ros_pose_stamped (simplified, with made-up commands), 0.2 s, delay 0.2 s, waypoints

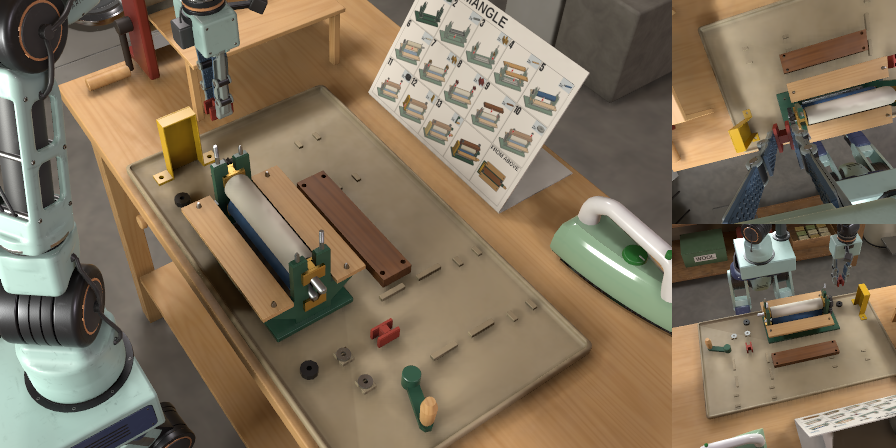R 404 253 267, 1 1 -100, -1 -100 -1, 25. Base. Camera -9 -695 1112, 37 55 -75, 83 -56 0
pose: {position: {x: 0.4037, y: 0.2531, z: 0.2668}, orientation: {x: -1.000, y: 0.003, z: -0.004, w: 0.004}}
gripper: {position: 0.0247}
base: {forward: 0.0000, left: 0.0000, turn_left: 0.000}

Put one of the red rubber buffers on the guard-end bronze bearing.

pose: {position: {x: 0.3922, y: 0.2116, z: 0.2730}, orientation: {x: -1.000, y: 0.007, z: -0.001, w: 0.002}}
gripper: {position: 0.0000}
base: {forward: 0.0001, left: -0.0003, turn_left: 0.000}
